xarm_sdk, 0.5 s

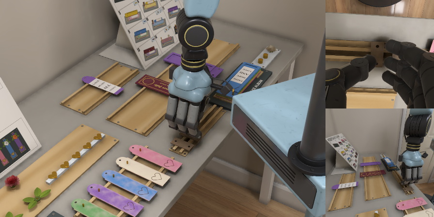R 338 240 54, -1 0 -100, -54 84 1, 12, tips 0 -18 176, 30 17 178, 0 17 178, -30 16 178. Camera -551 719 853, 73 -33 -60, -41 -91 -1
arm.set_servo_cartesian([338.5, 240.2, 53.7, 179.7, -0.3, -147.0])
arm.set_gripper_position(68)
arm.move_thumb(0.0, -18.1, 175.9)
arm.move_index(30.3, 17.3, 177.9)
arm.move_middle(0.0, 17.4, 177.9)
arm.move_ring(-30.3, 16.0, 177.8)

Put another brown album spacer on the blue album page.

arm.set_servo_cartesian([342.0, 240.8, 40.7, 179.8, -0.3, -147.0])
arm.set_gripper_position(64)
arm.move_thumb(0.0, -17.8, 175.9)
arm.move_index(30.3, 16.8, 177.9)
arm.move_middle(0.0, 15.9, 177.9)
arm.move_ring(-30.3, 16.4, 177.8)
